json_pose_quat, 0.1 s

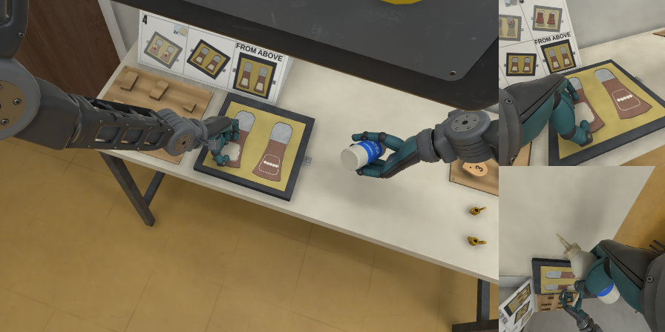R 194 -152 135, 20 95 -24, -41 -14 -90, 12, tips 16 32 123, 21 58 123, 4 60 123, -12 63 121. L 138 115 23, -1 -40 -92, -100 -2 2, 31, tips 16 -15 107, 16 -78 108, 6 -43 70, -10 -40 62. Base. Camera -280 -44 793, 45 12 -88, 35 -93 5
{"right": {"position": [0.194, -0.152, 0.135], "rotation": [0.615, -0.753, 0.228, 0.055], "gripper": 0.012, "thumb": [0.016, 0.032, 0.123], "index": [0.021, 0.058, 0.123], "middle": [0.004, 0.060, 0.123], "ring": [-0.012, 0.063, 0.121]}, "left": {"position": [0.138, 0.115, 0.023], "rotation": [0.152, 0.702, -0.681, 0.139], "gripper": 0.031, "thumb": [0.016, -0.015, 0.107], "index": [0.016, -0.078, 0.108], "middle": [0.006, -0.043, 0.070], "ring": [-0.010, -0.040, 0.062]}, "base": [0.000, 0.000, 0.000]}

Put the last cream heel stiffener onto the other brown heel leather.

{"right": {"position": [0.194, -0.150, 0.135], "rotation": [0.612, -0.772, 0.171, 0.014], "gripper": 0.000, "thumb": [0.017, 0.043, 0.121], "index": [0.020, 0.052, 0.122], "ring": [-0.012, 0.061, 0.120]}, "left": {"position": [0.139, 0.121, 0.048], "rotation": [0.154, 0.695, -0.689, 0.135], "gripper": 0.028, "thumb": [0.016, -0.018, 0.107], "index": [0.016, -0.077, 0.107], "middle": [0.006, -0.043, 0.074], "ring": [-0.010, -0.040, 0.066]}}
